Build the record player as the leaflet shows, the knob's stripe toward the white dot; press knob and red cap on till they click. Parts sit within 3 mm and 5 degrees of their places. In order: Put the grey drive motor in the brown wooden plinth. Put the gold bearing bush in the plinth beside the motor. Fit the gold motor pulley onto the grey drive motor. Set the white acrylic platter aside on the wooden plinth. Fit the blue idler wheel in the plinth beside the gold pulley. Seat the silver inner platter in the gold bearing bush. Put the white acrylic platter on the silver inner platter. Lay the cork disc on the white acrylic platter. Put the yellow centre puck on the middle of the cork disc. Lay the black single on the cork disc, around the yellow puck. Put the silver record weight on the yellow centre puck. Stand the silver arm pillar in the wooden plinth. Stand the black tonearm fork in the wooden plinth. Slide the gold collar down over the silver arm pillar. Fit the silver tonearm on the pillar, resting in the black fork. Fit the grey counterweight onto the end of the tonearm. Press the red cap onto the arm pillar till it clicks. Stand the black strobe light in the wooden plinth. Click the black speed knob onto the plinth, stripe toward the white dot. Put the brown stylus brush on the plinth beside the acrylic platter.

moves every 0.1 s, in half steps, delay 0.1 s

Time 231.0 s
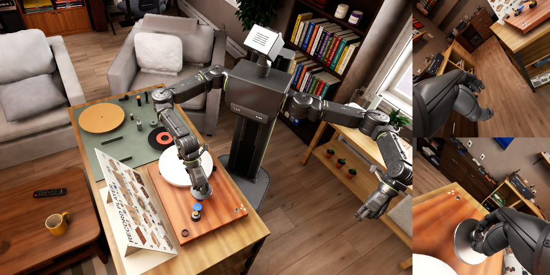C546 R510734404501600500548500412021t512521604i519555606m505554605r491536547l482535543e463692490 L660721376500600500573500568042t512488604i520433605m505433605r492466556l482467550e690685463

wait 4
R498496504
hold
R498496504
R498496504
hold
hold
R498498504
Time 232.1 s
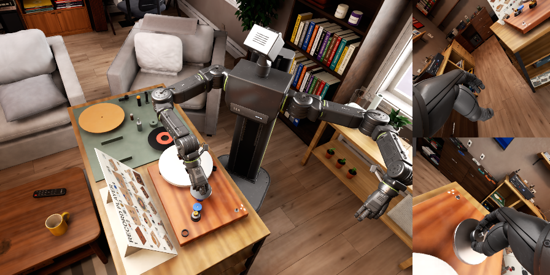C546 R510734404501600500548500412021t512521604i519555606m505554605r491536547l482535543e463692490 L660721376500600500573500568042t512488604i520433605m505433605r492466556l482467550e690685463

R498502504497500500500
R498506504
R498508504
R500510503
R500512503
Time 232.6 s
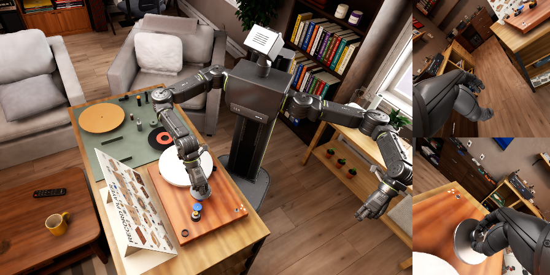C546 R509735404501600499548499412021t512521604i519555606m505554605r491536547l482535543e463693491 L660721376500600500573500568042t512488604i520433605m505433605r492466556l482467550e690685463

R500512503
R498512504
R498512504
R500512503
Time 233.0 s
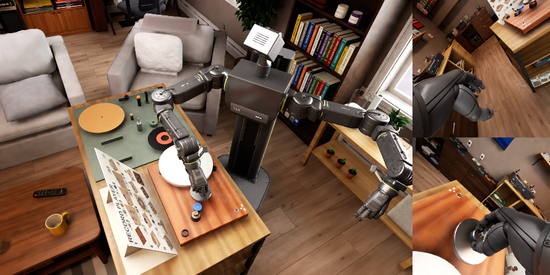C546 R509737404501600499548499412021t512521604i519555606m505554605r491536547l482535543e463694491 L661721376500600500573500568042t512488604i520433605m505433605r492466556l482467550e690685463

R500512503
R500510503
R500508503
hold
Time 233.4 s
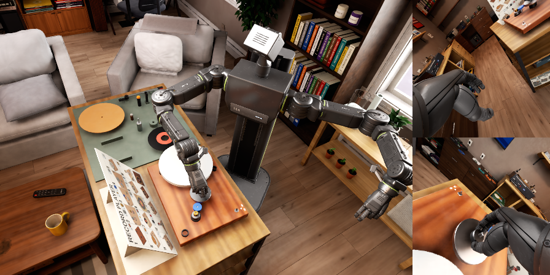C546 R509740404501600499548499412021t512521604i519555606m505554605r491536547l482535543e463695491 L661721376500600500573500568042t512488604i520433605m505433605r492466556l482467550e690685463

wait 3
R500498503t501509498i499494499m500497499
Rt500501500i500499500m500499500
Rt500499500i500501500m500501500
Rt500499500i500502500m500502500
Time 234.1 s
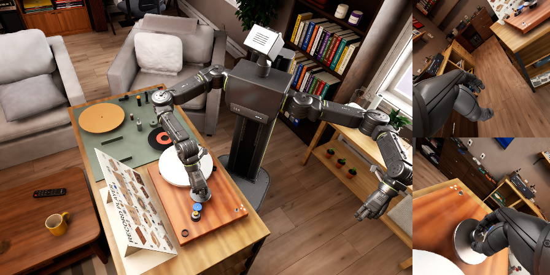C546 R510740404501600499548499412023t512519605i520556606m505554605r491536547l482535543e463696491 L661721376500600500573500568042t512488604i520433605m505433605r492466556l482467550e690685463

Rt500498500i500502500m500502500
Rt500498500i500503500m500503500
Rt500495500i500506500m500506500r500500501l500500501
Rt501498500i500505499r500498505l500498505
Rm500504500l500499503
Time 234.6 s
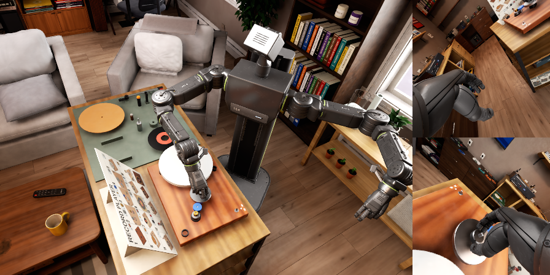C546 R510740404501600499548499412033t512515605i520561606m505560605r491535548l482535544e463696491 L661721376500600500573500568042t512488604i520433605m505433605r492466556l482467550e690685463

Rr500499502
R498486504r500500502l501500501
R498462504
R492446521
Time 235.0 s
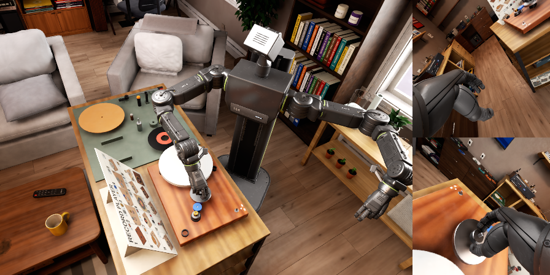C546 R510740404501600499548499412035t513515604i520563605m505563605r491534552l482533547e463696491 L661721376500600500573500568042t512488604i520433605m505433605r492466556l482467550e690685463

R479444552r500500502l500500501
R464460585t500495500i500505500m500506500l500500501
R452484613501502501500t500489500i500511500m500511500r500500502l500500501e444488598
R445502629t500484500i500515500m500516500l500500501e443494618
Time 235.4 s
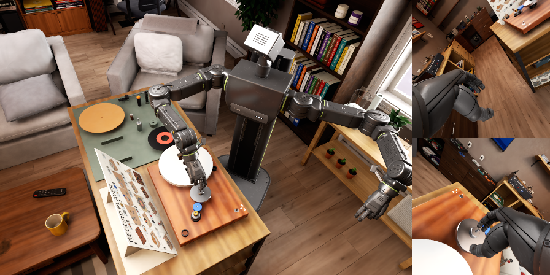C546 R506732412501600499548498412040t513513605i520566605m505566605r491534555l482533548e459692496 L661721376500600500573500568042t512488604i520433605m505433605r492466556l482467550e690685463

R443512636t500488500l500500501e448494630
R445518635i500506500
R447520631503502500500
R456528609l501500501
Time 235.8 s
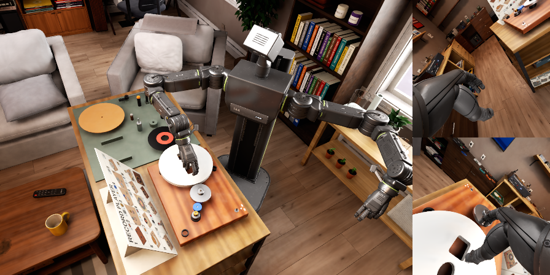C546 R497734433500600498547499412068t513499605i520579605m505580605r491534555l482533549e450691517 L660721376500600500573500568042t512488604i520433605m505433605r492466556l482467550e690686463

R469540575
R483542543
hold
R498514510
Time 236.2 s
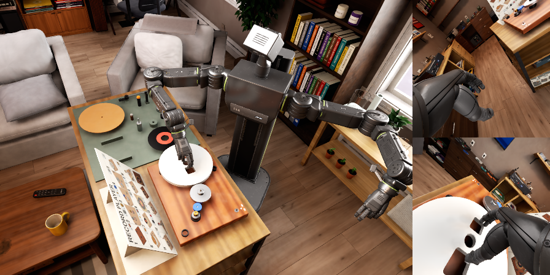C546 R492739445500600499546499411069t512499605i520580605m505580605r491534556l482533550e447693532 L660721376500600500573500568042t512488604i520433605m505433605r492466556l482467550e690686462

R500504506
hold
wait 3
R500500500
hold
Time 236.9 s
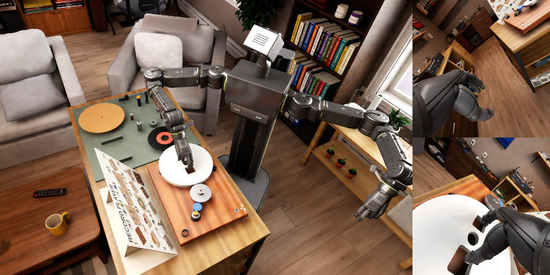C546 R492740446500600500547500412068t512499605i520580605m505580605r491534556l482533550e447694533 L660721376500600500573500568042t512488604i520433605m505433605r492466556l482467550e690686462

hold
hold
R499514501
R499528501500498500500
R499538501
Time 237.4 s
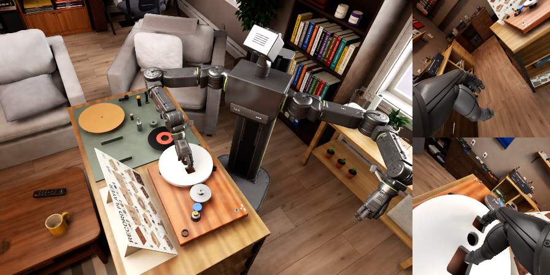C546 R492741445500600500547500412069t512499605i520580605m505580605r491534556l482533550e448694532 L660721376500600500573500568042t512488604i520433605m505433605r492466556l482467550e690686462

R499536501
R500524503
R500514503
hold
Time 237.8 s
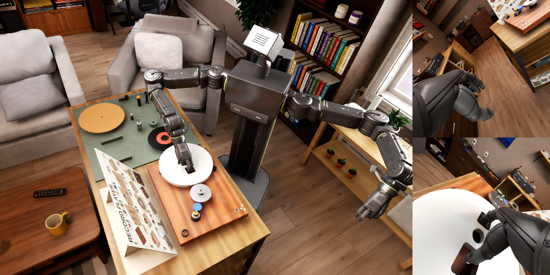C546 R492747445500600500547500412068t512499605i520580605m505580605r491534556l482533550e448696532 L660721376500600500573500568042t512488604i520433605m505433605r492466556l482467550e690686462

Rt500502500i500497500m500498500
Rt500508500i500491500m500492500
Rt500511500i500488500m500488500
Rt500511500i500488500m500488500
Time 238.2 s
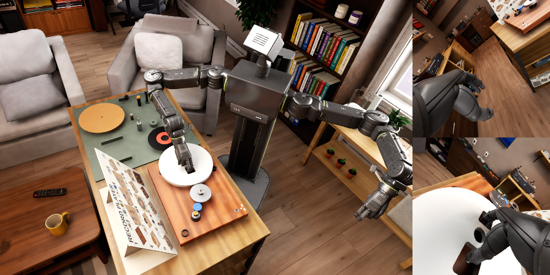C546 R492747445500600500547500412062t513502605i520576605m505577605r491534556l482533550e448696532 L660721376500600500573500568042t512488604i520433605m505433605r492466556l482467550e690686462

Rt500511500i500488500m500488500
R500498503t500499500i500499500m500499500
Rt501513498i499494499m500494498r500500499l500500499
Rt502528494i499488498m500488496r500500497l500500498
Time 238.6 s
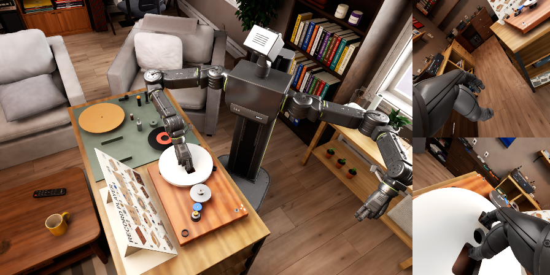C546 R492747445500600500547500412048t513508605i520568606m505568606r491534556l482533550e448696532 L661721376500600500573500568042t512488604i520433605m505433605r492466556l482467550e690686462

Rt503538489i499482496m500482494
Rt503536489i499481496l501500498
Rt503537488i498479495m499480493r500500498l501500498
Rm499480494r500500498
Rr500500498l500500498
hold
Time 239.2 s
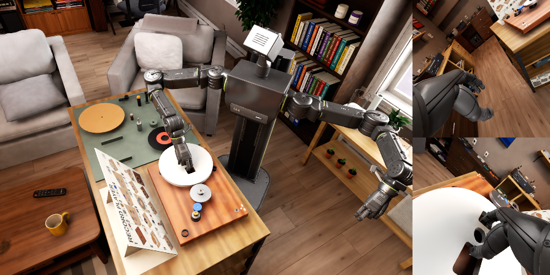C546 R492747445500600500547500412044t512511604i520567605m505567605r492534551l483533546e448696532 L660721376500600500573500568042t512488604i520433605m505433605r492466556l482467550e690686462

Rr500500498l500500498
R499486501
R500462500r500501498l500501498
R503434492
R512408475
R523404454
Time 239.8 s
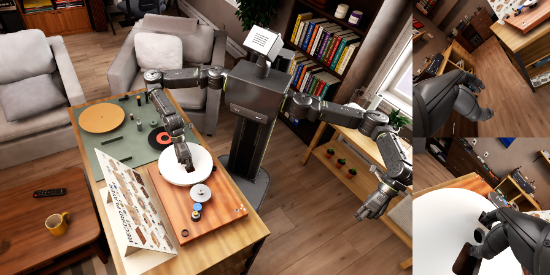C546 R492744445500600500547500412044t513511605i520567605m505567605r492534549l482534544e448695532 L660721376500600500573500568042t512488604i520433605m505433605r492466556l482467550e690686462

R533420429501502499500t504538488r500501499l500501499e512472413
R539444410e520476395
R544468397
R547482394500502500500
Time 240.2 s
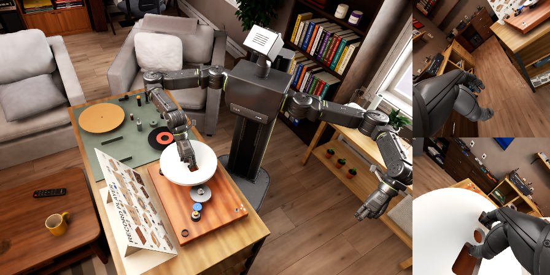C546 R496731435500600501547501412044t513511605i520567605m505567605r492535548l482535543e449691520 L660721376500600500573500568042t512488604i520433605m505433605r492466556l482467550e690686463

R548490393
R547494394
R547496394499502499500
R540508411
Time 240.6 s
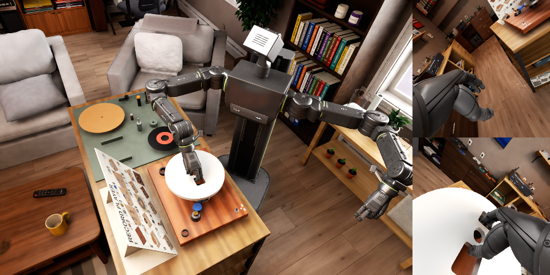C546 R504730417501600502546502411044t513510605i520567605m505567605r492535547l482535543e456690502 L660721376500600500573500568042t512488604i520433605m505433605r492466556l482467550e690686463

R529524438
R516530467
hold
R500508500t502538488r500501499
